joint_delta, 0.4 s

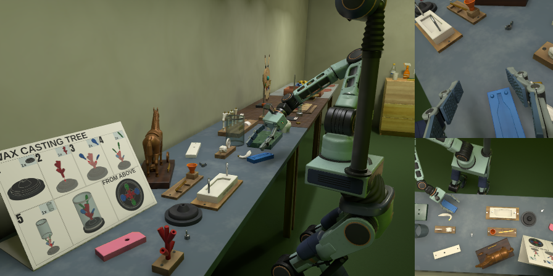R joints 91 52 71 129 4 38 79, 401 8 93, 23 74 -63, 95 -30 0, 80. Torso joints 274. Base. Camera -346 1345 554, 59 -76 -27, -79 -61 -1

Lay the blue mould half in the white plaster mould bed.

R500500500501500500500500 B499455500
